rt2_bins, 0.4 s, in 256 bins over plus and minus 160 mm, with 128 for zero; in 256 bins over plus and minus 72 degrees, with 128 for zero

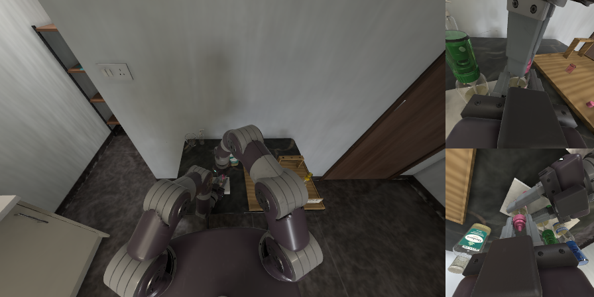R 470 -49 129, 2 0 -100, -58 82 -1, 26. L 470 -52 93, 84 -51 -18, -52 -85 0, 39. Base. Head -6 49. Camera 21 -8 888, 65 -7 -75, -10 -100 0

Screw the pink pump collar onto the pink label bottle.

0 128 128 128 128 128 127 255 128 128 128 128 128 128 178 128 128 128 128 128
